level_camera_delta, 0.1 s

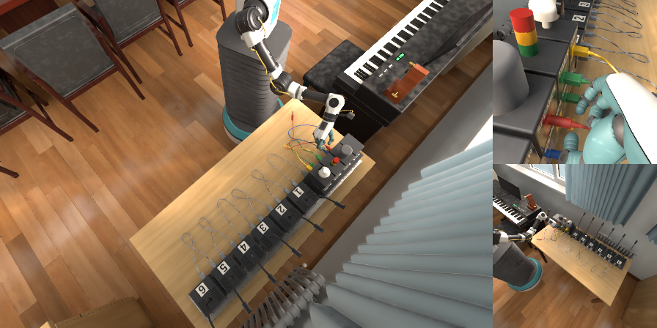R 400 1082 491, 33 85 -42, -79 0 -61, 13, tips 17 27 106, 18 68 108, 6 44 73, -10 41 63, -22 39 56. Base. Camera 1199, 0 94 35, 100 0 0

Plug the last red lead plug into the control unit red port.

R478472524500493500501t500499500i499500500m500500501r500500502l500500501 B500500500
